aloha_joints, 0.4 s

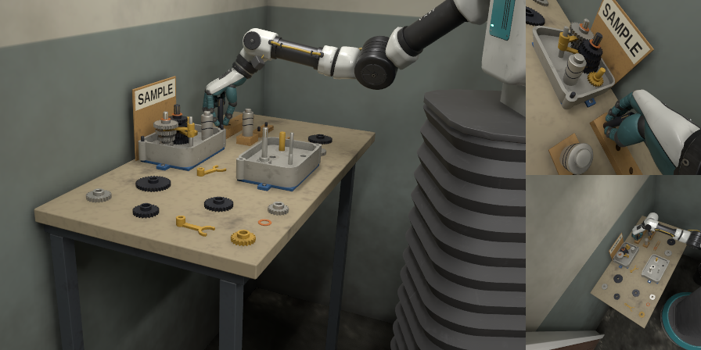R joints 36 34 61 43 -65 -25, 574 -497 848, 0 0 -100, 99 13 0, 7, tips 16 34 125, 24 56 126, 7 57 125, -10 40 59, -21 40 53. Torso joints 359. Base. Camera 461 963 1261, 0 -93 -36, -100 -1 4
[0.628, 0.593, 1.066, 0.748, -1.142, -0.443, 0.08, 0.016, 0.034, 0.125, 0.024, 0.056, 0.126, 0.007, 0.057, 0.125, -0.010, 0.040, 0.059, -0.021, 0.040, 0.053, 0.359, 0.000, 0.000, 0.000]

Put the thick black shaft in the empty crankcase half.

[0.630, 0.598, 1.079, 0.748, -1.155, -0.435, 0.00, 0.016, 0.042, 0.122, 0.023, 0.051, 0.124, 0.006, 0.053, 0.123, -0.010, 0.041, 0.057, -0.021, 0.040, 0.052, 0.359, 0.000, 0.000, 0.000]
